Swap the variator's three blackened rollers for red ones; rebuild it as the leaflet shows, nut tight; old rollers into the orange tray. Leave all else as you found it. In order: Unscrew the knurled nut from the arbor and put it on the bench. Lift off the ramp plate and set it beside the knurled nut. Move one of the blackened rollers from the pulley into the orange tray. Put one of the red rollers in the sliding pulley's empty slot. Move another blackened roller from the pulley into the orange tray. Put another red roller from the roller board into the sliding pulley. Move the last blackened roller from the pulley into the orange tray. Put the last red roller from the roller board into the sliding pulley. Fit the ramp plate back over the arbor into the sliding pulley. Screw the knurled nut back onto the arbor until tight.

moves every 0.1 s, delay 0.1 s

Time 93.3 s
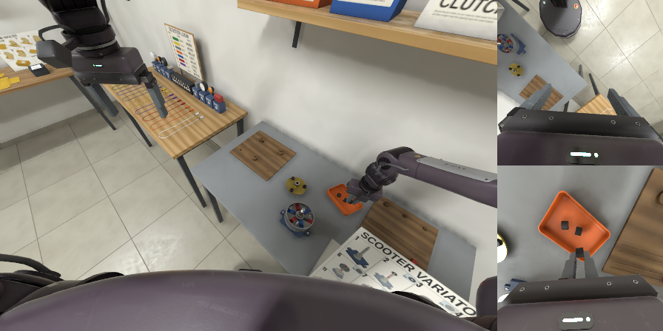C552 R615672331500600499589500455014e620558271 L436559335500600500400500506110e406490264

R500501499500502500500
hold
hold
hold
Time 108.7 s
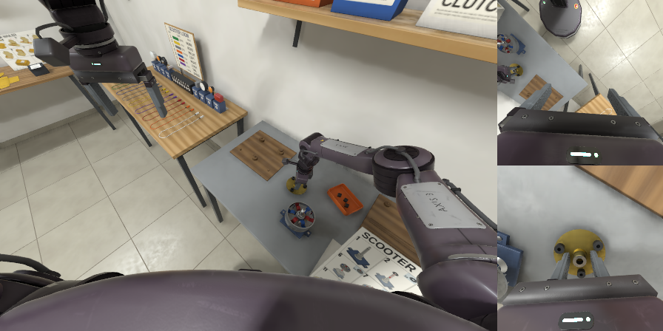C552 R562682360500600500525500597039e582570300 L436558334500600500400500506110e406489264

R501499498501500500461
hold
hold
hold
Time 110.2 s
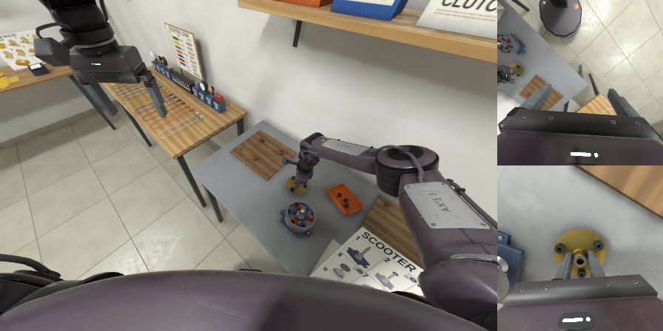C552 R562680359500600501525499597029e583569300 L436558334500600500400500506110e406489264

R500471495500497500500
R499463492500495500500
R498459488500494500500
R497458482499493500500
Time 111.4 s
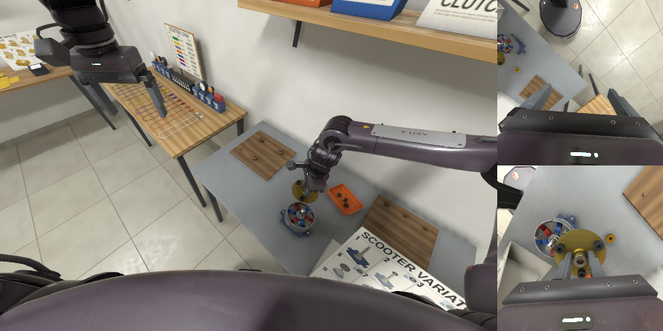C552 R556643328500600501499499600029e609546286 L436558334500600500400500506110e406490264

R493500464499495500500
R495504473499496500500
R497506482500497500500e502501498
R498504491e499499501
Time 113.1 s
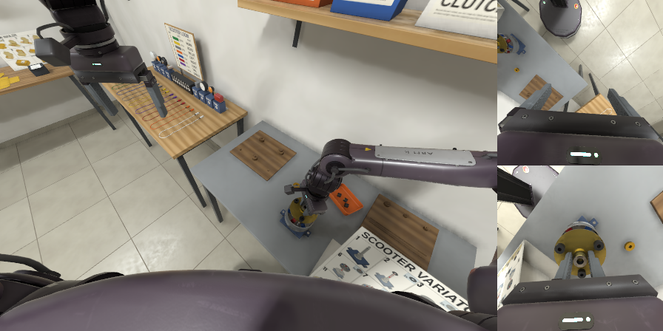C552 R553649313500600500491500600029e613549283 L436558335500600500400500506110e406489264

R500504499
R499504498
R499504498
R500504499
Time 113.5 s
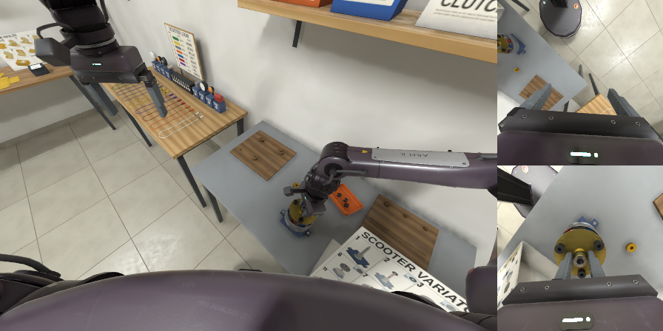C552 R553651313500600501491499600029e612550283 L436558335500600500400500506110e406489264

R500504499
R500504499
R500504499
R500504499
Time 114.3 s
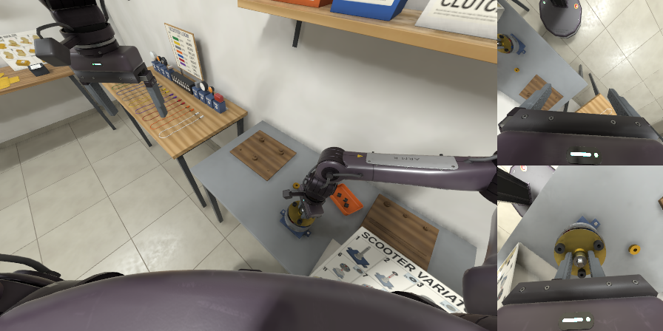C552 R553657313500600501491499600029e611552284 L436558335500600500400500506110e406489264

R500503499
R500501499
hold
hold
R500500499500511500500
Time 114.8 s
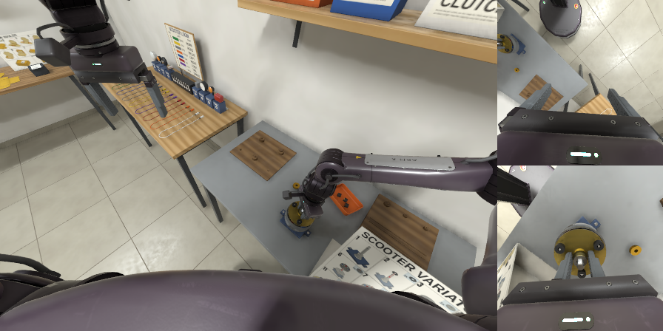C552 R553658313500600501491499600029e611553284 L436558335500600500400500506110e406490265

R500500499500521500500
R500500499500523500500
R500500499500520500510
R501500499500512500500
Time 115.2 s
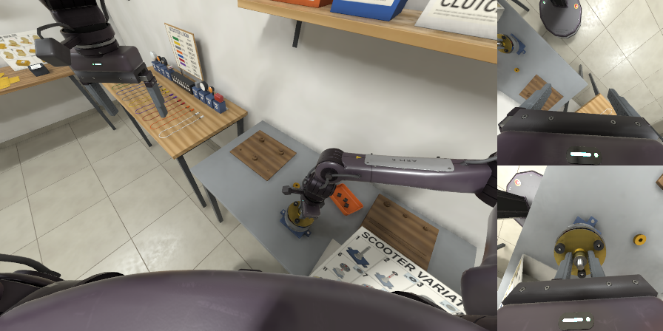C552 R553658313500600500515500599029e612554284 L436558335500600500400500506110e406490265

hold
hold
hold
hold
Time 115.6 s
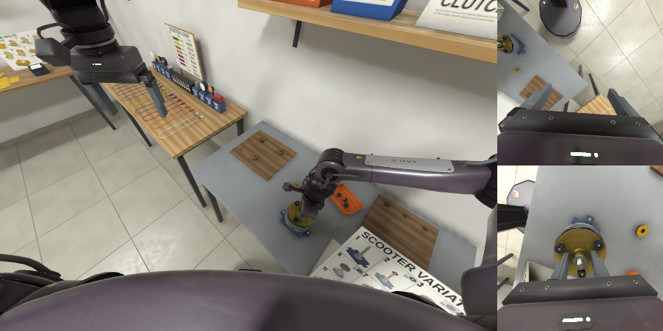C552 R553658313500600500526500597039e612555284 L436558335500600500400500506110e406489265

R499498498
R499490498
R500480499
R500475499
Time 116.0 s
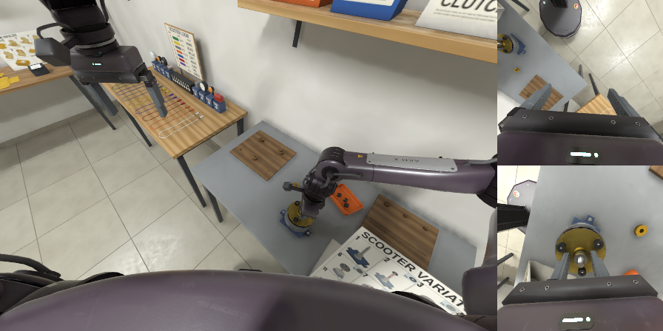C552 R553655313500600500525500597039e612554283 L436558335500600500400500506110e406489264

R500475500e502487499
R501478505500498500500e499488501
R503482512500496500507e498490502
R505493523500495500500
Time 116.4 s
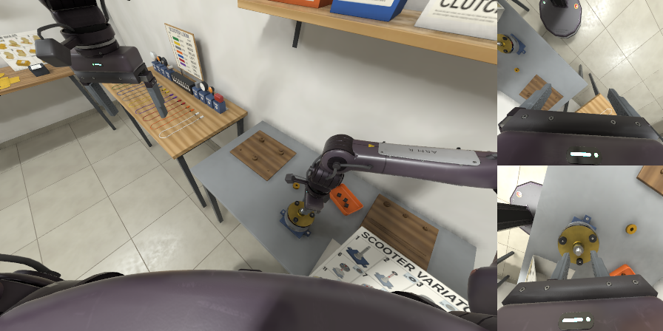C552 R554644316500600500522500597039e613548282 L436558335500600500400500506110e406490265

R506504534500493500500
R508515541500492500500
R509523544500491500500
R509529543500490500500
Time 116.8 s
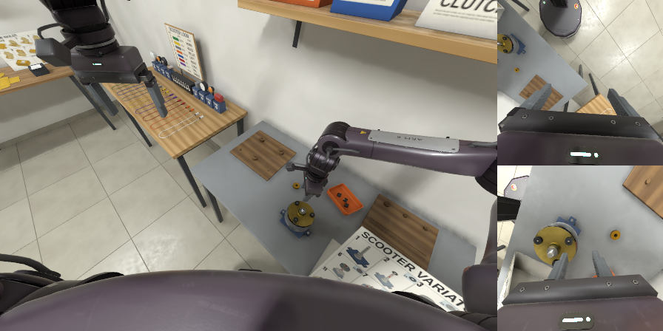C552 R556648331500600500513500599046e609549286 L436558335500600500400500506110e406490265

R508532541500491500500
R508534539501491499500
R508536536501491499500
R506536531501491500500
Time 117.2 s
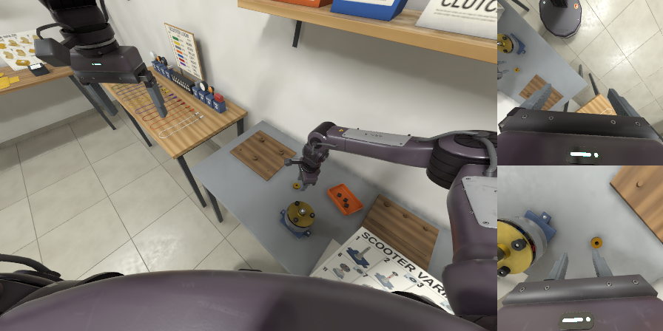C552 R561665351500600499497501600046e594557297 L436558334500600500400500506110e406489264

R505534525501492500500
R504527515501494500500
R502519507501496500500
R501510502
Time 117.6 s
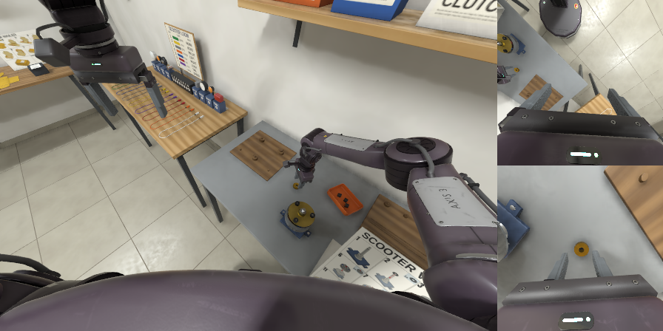C552 R562677359500600500487500599046e585564300 L436558334500600500400500506110e406489264

hold
hold
hold
hold
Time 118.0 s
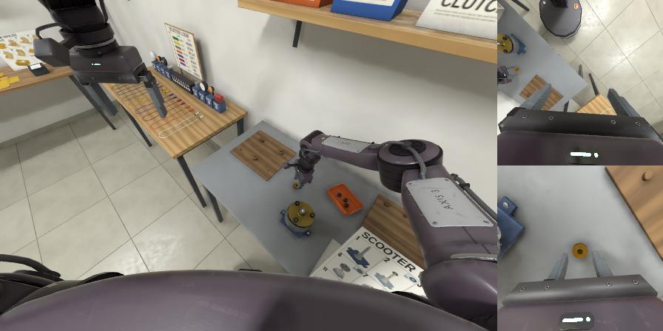C552 R562679360500600500487500599046e583566301 L436558334500600500400500506110e406490264

hold
R500506498
R500512498
R500513498
R501511498
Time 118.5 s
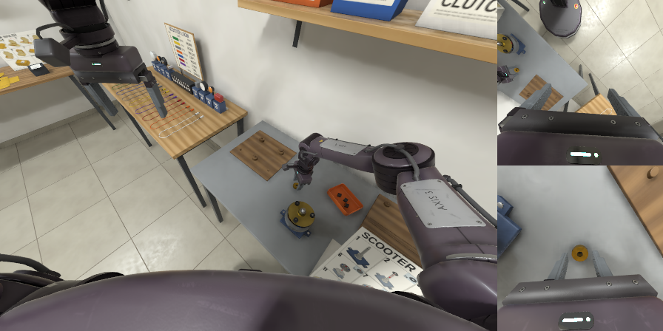C552 R562682360500600500487500599046e581568301 L436558334500600500400500506110e406489264

R501510498
R500509498
hold
hold
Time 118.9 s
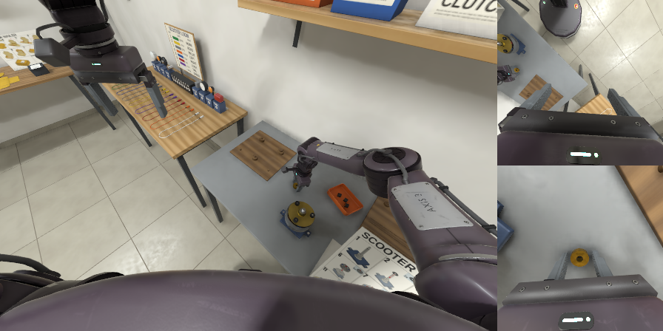C552 R562687360500600500487500599046e578572301 L436558334500600500400500506110e406489264

hold
R501499498500500500479
hold
hold
hold
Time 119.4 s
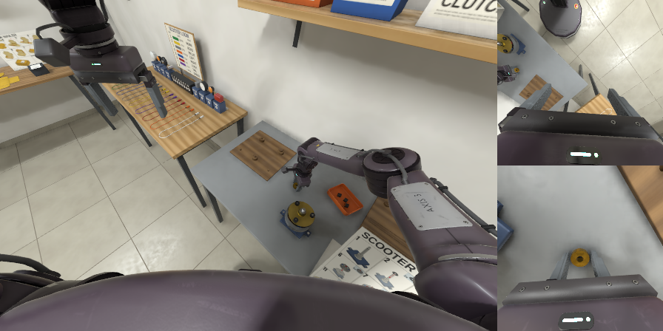C552 R562687360500600500487500599034e578572301 L436558334500600500400500506110e406490264

hold
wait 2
R500499499500500500490
hold
R500499498
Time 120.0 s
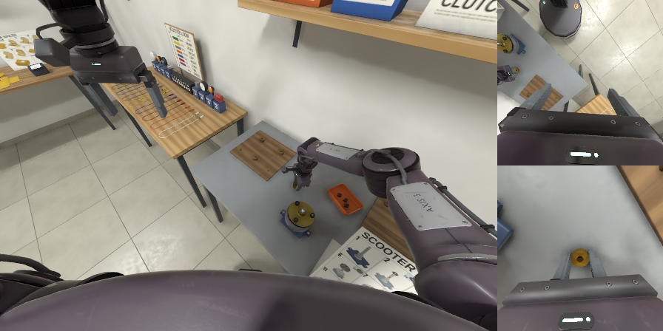C552 R562687360500600500487500599033e578572301 L436558334500600500400500506110e406490264

hold
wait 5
R501499497
hold
hold
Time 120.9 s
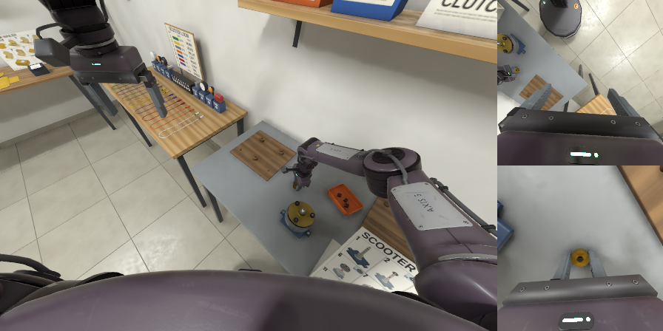C552 R562687360500600500487500599033e578572301 L436558334500600500400500506110e406490264

hold
R501491498500499500500
R500481497500498500500
R499471492500494500500
R498465486500490500500
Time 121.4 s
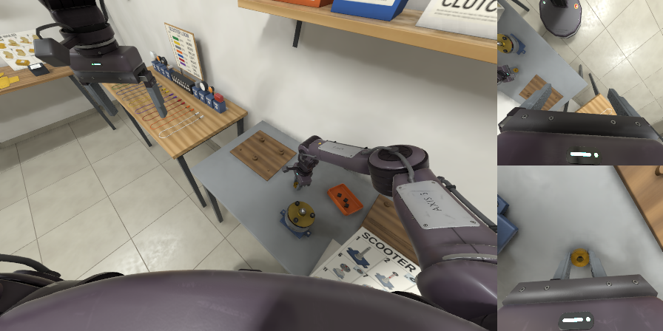C552 R562683359500600500485500599033e581569301 L436558334500600500400500506110e406489264

R497460478500487500500
R495458471500485500500
R494459465499485500500
R493461462499485500500
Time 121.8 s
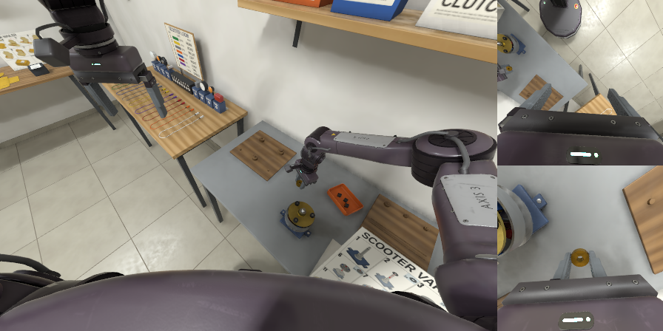C552 R561666351501600501467499594033e594555297 L436558334500600500400500506110e406490264

R492463461499484500500e520474486
R492466459499484500500e517476486
R492469456499484500500
R492474455499485500500
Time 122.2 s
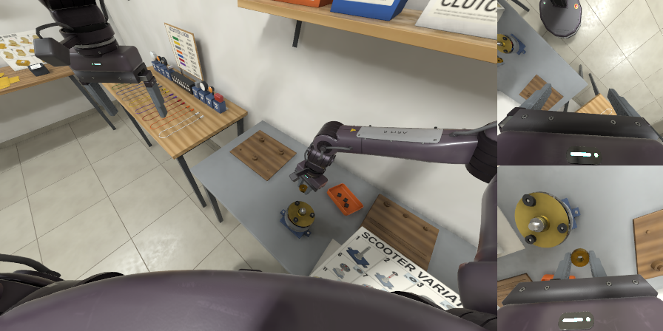C552 R557650334500600501445500583033e605544290 L436558334500600500400500506110e406490264

R493484458499486500500
R493494464499488500500
R495505475499491500500
R498512487500494500500
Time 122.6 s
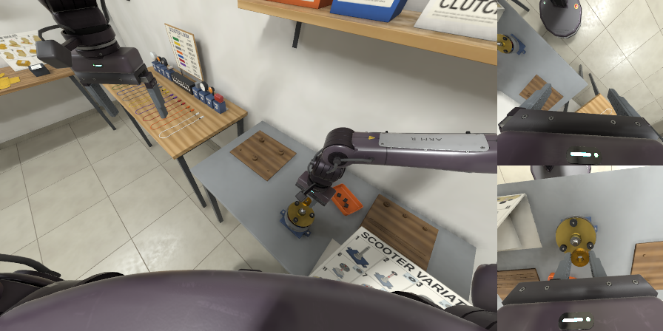C552 R554643316500600500428500570033e611540284 L436558335500600500400500506110e406490265

R499509495500497500500
hold
hold
hold
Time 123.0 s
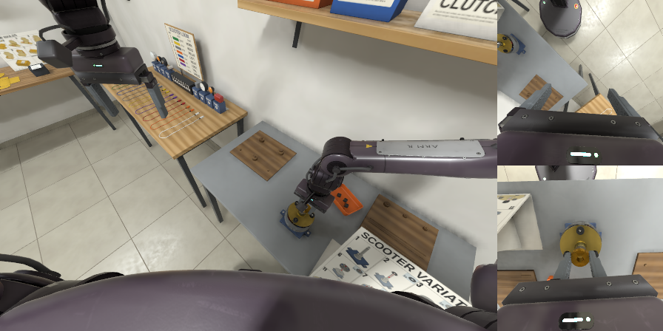C552 R553647313500600500425500566033e611542284 L436559335500600500400500506110e406490264

hold
R500501499
R500503500
R500504500
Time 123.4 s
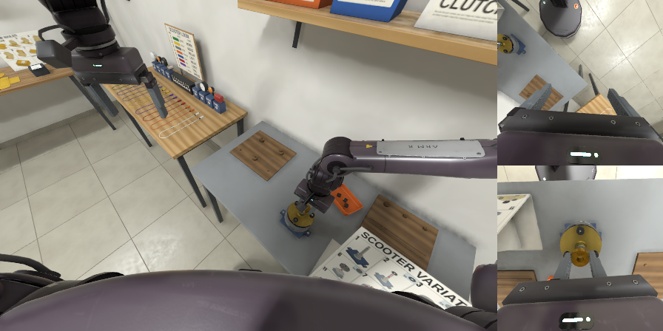C552 R553647313500600500425500566033e611542285 L436559335500600500400500506110e406490265

R500505499
R500505498
R500505498
R500504498
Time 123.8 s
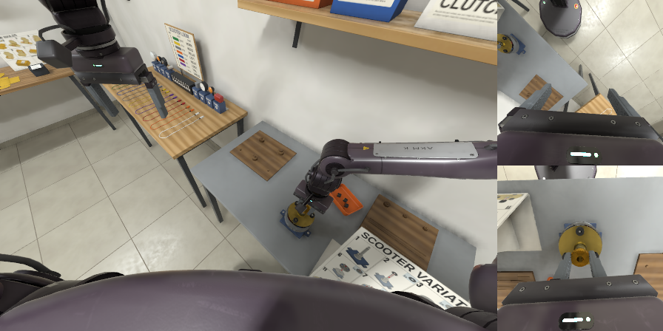C552 R553649313500600500425500566033e611543285 L436559335500600500400500506110e406490265

R500504499
hold
R500499499500500500500
hold
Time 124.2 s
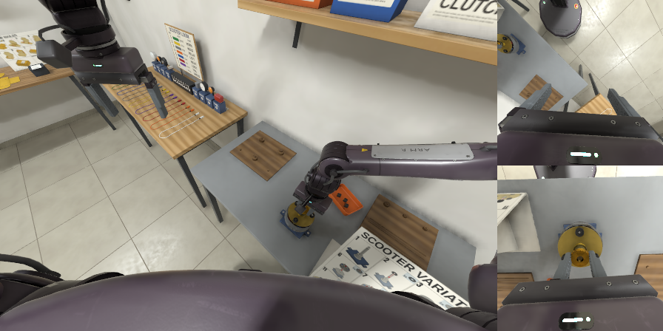C552 R553651313500600500425500566033e610544285 L436559335500600500400500506110e406490265

hold
hold
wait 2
R501499498500508500500
R501499498500517500500
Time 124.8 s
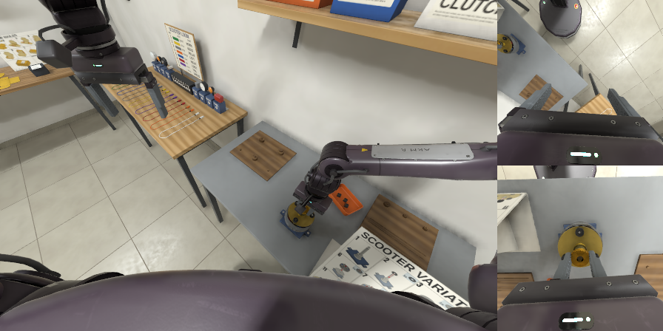C552 R553650313500600500426500567033e611544285 L436559335500600500400500506110e406490265

R501499498500525500500
R500499498500534500500
R500499498500543500500
R500499498500550501500
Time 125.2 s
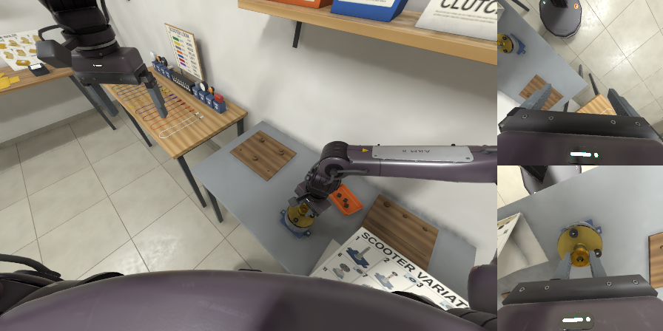C552 R553650313500600500462500593033e612547284 L436559335500600500400500506110e406490264

R500499498500554500500e502506498 Le502500503
R500499498500554500500
R501499498500554500500
R501499498500554500500
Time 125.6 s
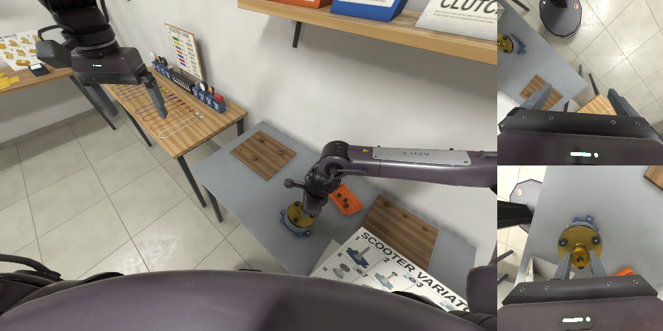C552 R553651313500600500532500595033e612549283 L436559334500600500400500506110e406490264

R501499498500554500500e501505499
R500499498501554500500
R500499498501555500500
R500499498500554500500
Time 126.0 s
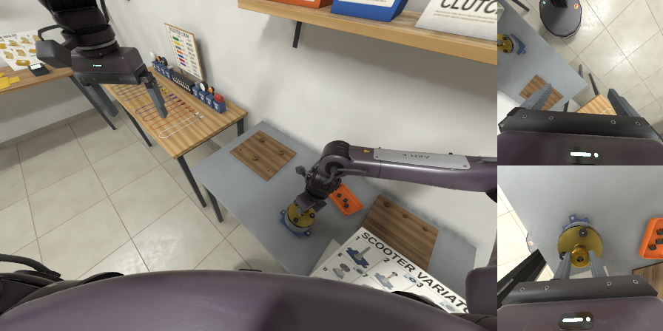C552 R553651313500600500592500540033e613552282 L436559334500600500400500506110e406490264

R500499498500554500500e500504500
R500499498500555500500
R500499498500554500500
R500499498500554500500
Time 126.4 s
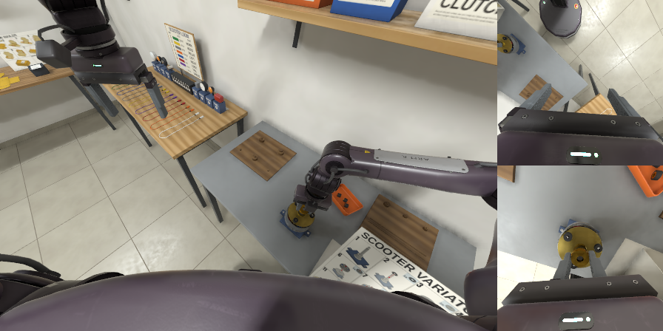C552 R553651313500600500591500459033e614555281 L436559334500600500400500506110e406490264

R500499498500554500500e498500502
R500499498500554500500e498496503
R500499498500554500500
R500499498500554500500e500503500
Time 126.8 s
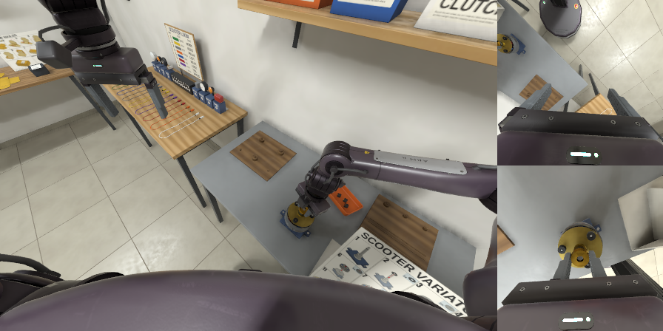C552 R553651313500600500531500405033e614556281 L436559334500600500400500506110e406490264

R500499498500555500500e499498502
R500499498500554500500e498496503
R500499498500554500500
R500500498500555500510
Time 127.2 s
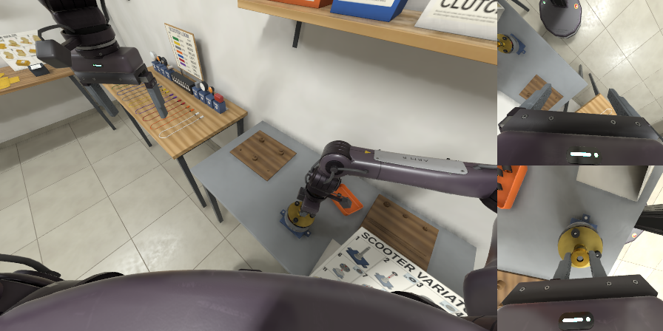C552 R553651313500600500451500413033e614556281 L436559335500600500400500506110e406490264

R500499498500554500507e498496503
R500499498500550500500
R500499498500531500500
R500499498500511500500
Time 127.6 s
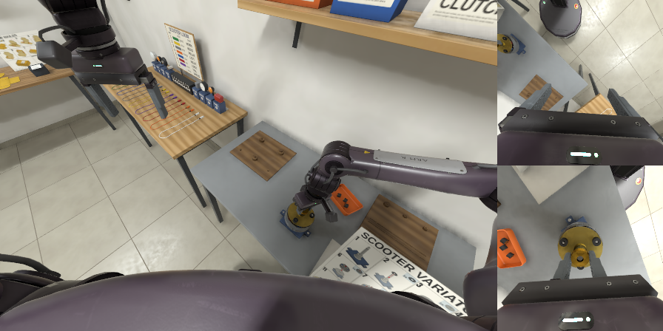C552 R553651313500600500403500476033e614556281 L436559335500600500400500506110e406490264

hold
R500500500501496500500
R500500500500478500500e497495504
R500500499500459500500
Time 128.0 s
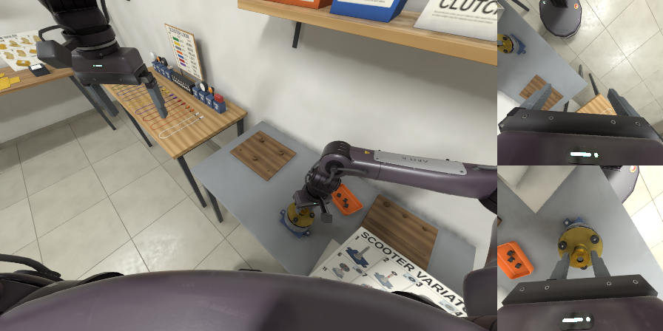C552 R553651313500600500401500483040e614556281 L436559335500600500400500506110e406490265

R500499500500451500500
R500499499500449500500
R500499499500449500500e497493504
R500499498500449500500
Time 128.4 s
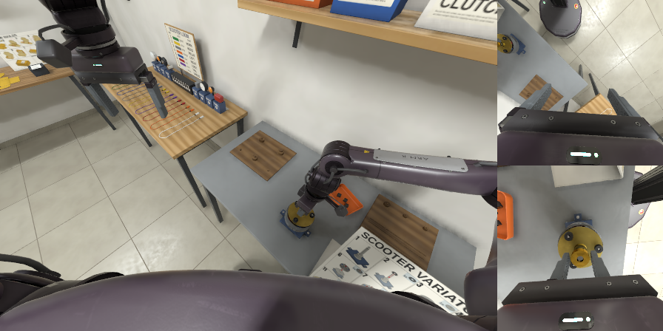C552 R553651313500600500435500424040e614554282 L436558335500600500400500506110e406490265

R500499499501449500500
R500499499500449500500e497491504
R500499499500449500500
R500499499500449500500
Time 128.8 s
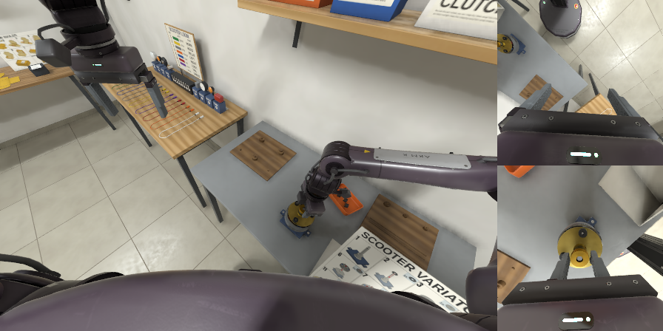C552 R553651313500600500508500400040e613550283 L436558335500600500400500506110e406490265

R500500498500449500500
R500500499500449500500
R500499499501450500500
R500499499501450500500
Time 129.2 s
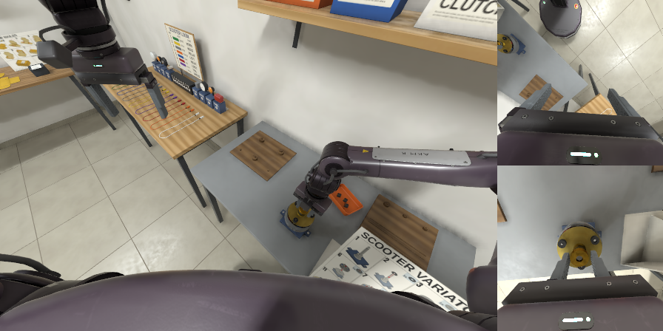C552 R553651313500600499576500435040e612548284 L436559335500600500400500506110e406490265

R500499499500449500500
R500499499500449500500
R500500499500449500500e496490504
R500500499500449500500
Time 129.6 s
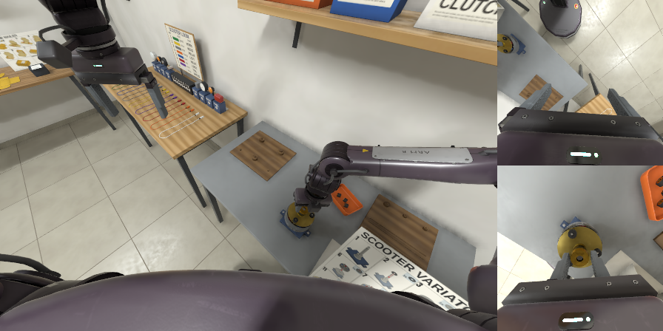C552 R553651313500600500600500507040e611546284 L436559335500600500400500506110e406490265

R500499499500449500500
R500499498500449500500
R500499499500449500500e499499501
R500499499500449500500e500506500
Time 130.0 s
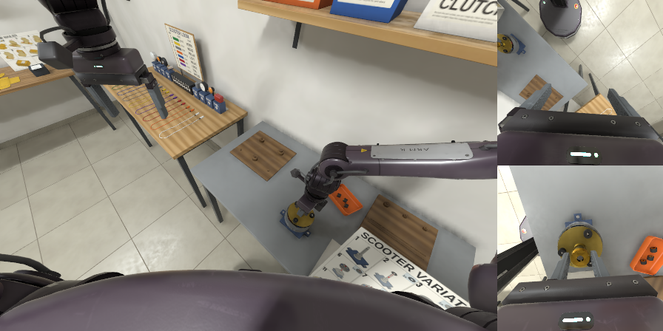C552 R553651313500600500566500576040e610543285 L436559335500600500400500506110e406490265

R500499499500449500500
R501500499500449500500
R500500499500450500500e498502502
R500499499500450500489
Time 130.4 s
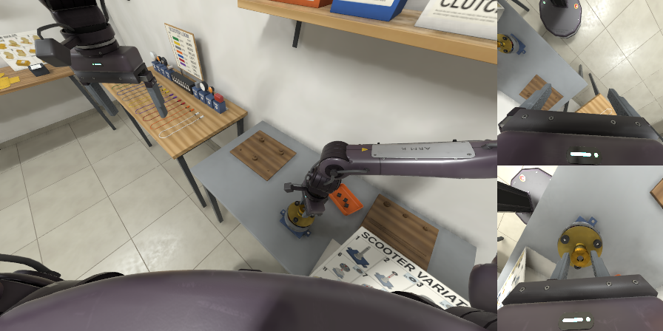C552 R553651313500600500483500599040e610543285 L436558335500600500400500506110e406489265

R500499499500449500500
R500499499500452500500
R500499499500471500500
R500499498500490500500
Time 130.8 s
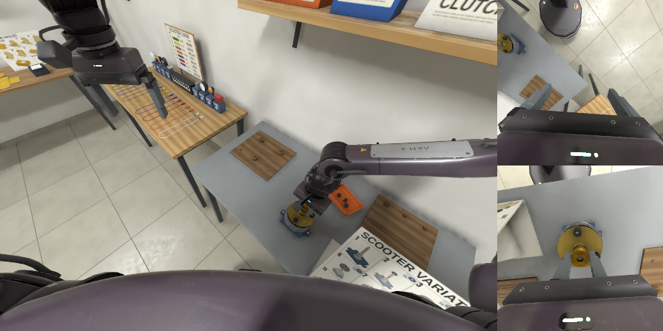C552 R553651313500600500426500567033e609541286 L436559335500600500400500506110e406490265

hold
R500499498500500500494
hold
hold
R500500498500524500500
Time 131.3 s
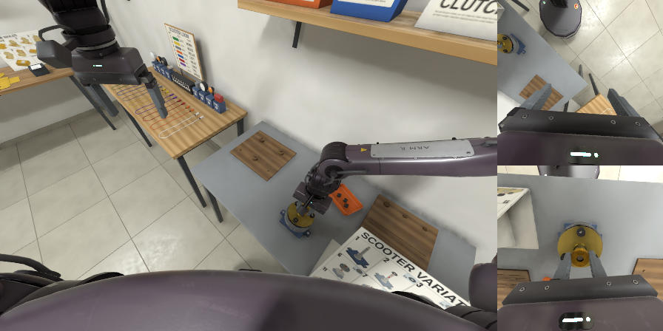C552 R553651313500600500420500560033e609541286 L436559335500600500400500506110e406490264

R500500498500547500500
R500500498500554500500
R500500498500554500500e502506499
R500500498500554500500
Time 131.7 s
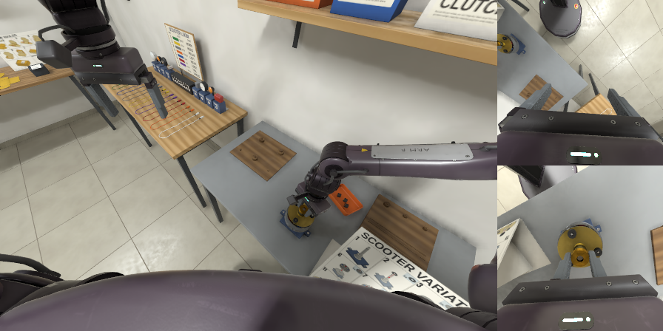C552 R553651313500600500475500597033e611545285 L436559335500600500400500506110e406490264

R500500498500554500500
R500500498500554500500
R500500498500554500500
R500500498501555500500
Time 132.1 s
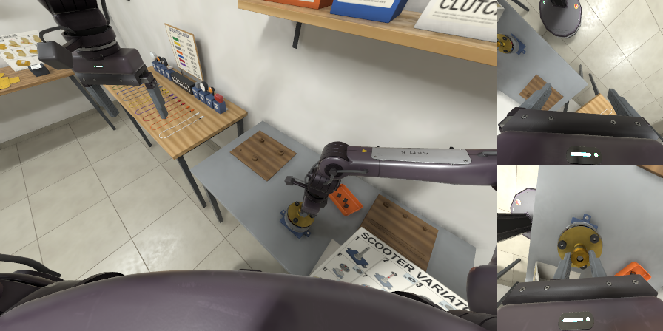C552 R553651313500600500545500589033e612548284 L436559335500600500400500506110e406490264

R500500498500555500500e500506500
R500500498500554500500
R500500498500554500500
R500500498500554500500
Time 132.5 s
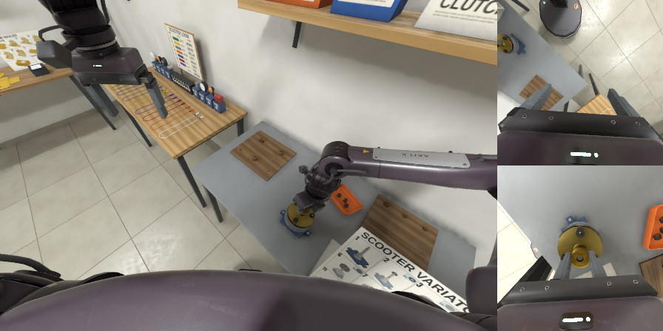C552 R553651313500600500596500526033e613551283 L436559335500600500400500506110e406490264

R500500498500554500500e500505500
R500500498500554500500
R500500498500554500500
R500500498500555500500
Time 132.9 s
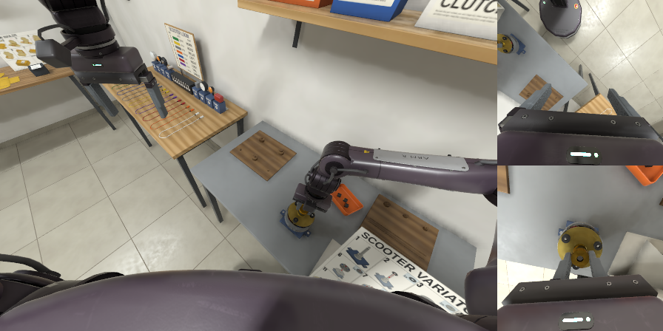C552 R553651313500600500585500447033e614554282 L436558335500600500400500506110e406490264

R500500498500554500500
R501500498500554500500e499504500
R501500498500555500500
R501500498500555500500e499496502
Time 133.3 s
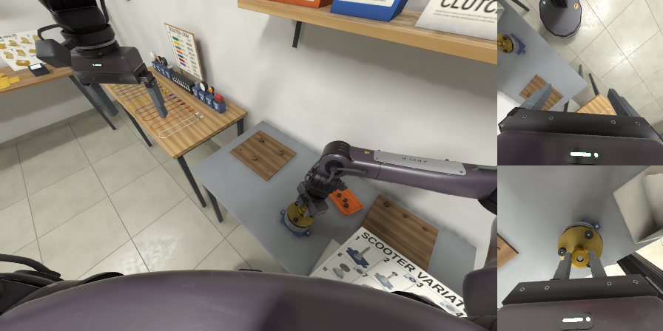C552 R553651313500600500518500402033e614557280 L436559335500600500400500506110e406490264

R501500498500554500500
R500500498500554500500
R500500498500554500500e499503501
R500500498500554500500e499494503
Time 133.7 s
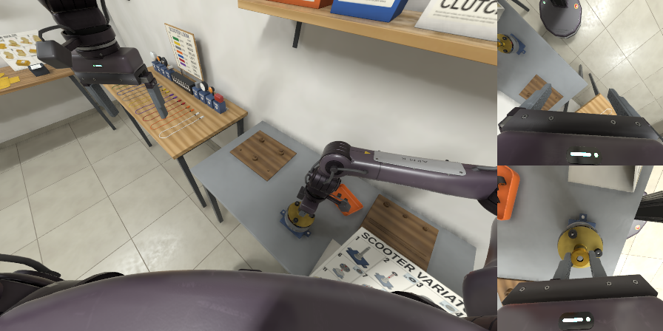C552 R553651313500600500439500421033e614557280 L436559335500600500400500506110e406490264

R501500498500554500510
R500500498500555500507
R500500498500551500500e499506500
R500500498500531500500
